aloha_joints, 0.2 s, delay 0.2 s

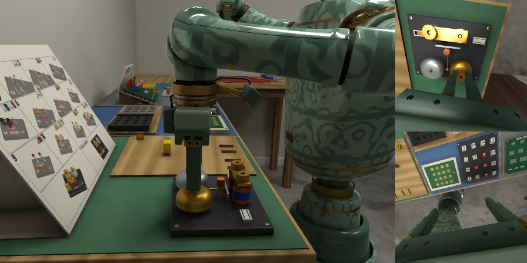R joints 131 58 -79 122 -110 145 -164, 332 -245 302, 0 0 -100, 0 -100 0, 110. L joints 74 72 -62 99 -136 117 159, 465 436 60, 0 0 -100, 12 99 0, 21. Torso joints 293. Base. Camera 488 893 266, -6 -96 -27, -100 6 1
[1.292, 1.258, -1.076, 1.733, -2.381, 2.049, 2.773, 0.19, 2.291, 1.007, -1.373, 2.136, -1.921, 2.523, -2.857, 1.00, 0.293, 0.000, 0.000, 0.000]

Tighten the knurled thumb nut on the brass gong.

[1.342, 1.269, -1.139, 1.736, -2.348, 2.020, 2.223, 0.14, 2.291, 1.007, -1.372, 2.137, -1.920, 2.523, -2.856, 1.00, 0.293, 0.000, 0.000, 0.000]
